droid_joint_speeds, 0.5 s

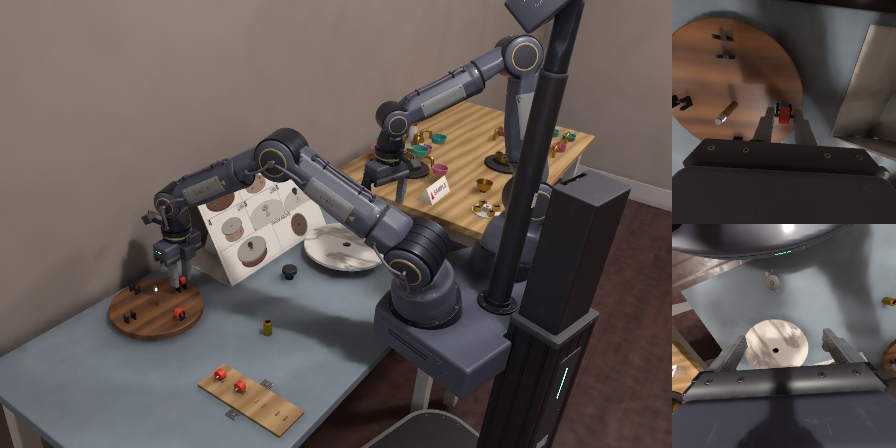R joints -48 29 4 106 -16 62 61, 304 52 250, 0 0 -100, 0 100 0, 110. L joints 18 56 -23 58 3 58 -17, 561 473 56, 1 -2 -100, 24 -97 2, 27. Torso joints 529. Base. Camera -586 1054 963, 63 -60 -50, -66 -75 7

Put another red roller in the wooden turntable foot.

[0.00, 0.00, 0.00, 0.00, 0.00, 0.00, 0.00, 0.00, 0.01, 0.03, 0.00, 0.00, 0.00, -0.03, 0.00, 1.00, 0.000, 0.000, 0.000, 0.000]
